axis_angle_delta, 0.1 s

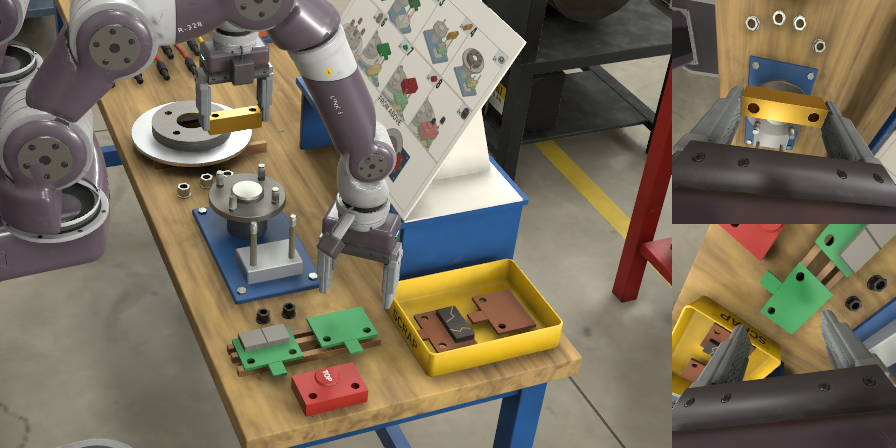R 439 -277 97, 1 0 -100, -75 67 -1, 79. L 389 82 177, 0 1 -100, 100 -4 0, 84. Base. Camera -112 -1325 1070, 35 72 -59, 91 -40 6

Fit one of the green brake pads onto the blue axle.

right position: -4.9 1.1 0.0; rotation: -0.02 0.04 1.00 16.5
left position: 0.0 0.0 0.1; rotation: -0.07 -1.00 -0.05 0.1; gripper: 7.4
base: 0.0 0.0 0.0
